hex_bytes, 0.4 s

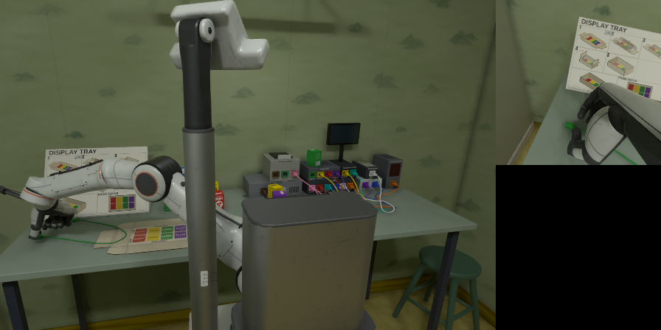R -740 548 983, -41 91 4, -2 -5 100, 10, tips 25 44 155, 25 89 157, 9 62 105, -14 57 94, -30 56 85. Base. Camera 1391, 0 27 96, 100 -1 0

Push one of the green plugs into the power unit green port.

7B380A9307EB80581CECB800800800800800800800800800800800800800800800800800800
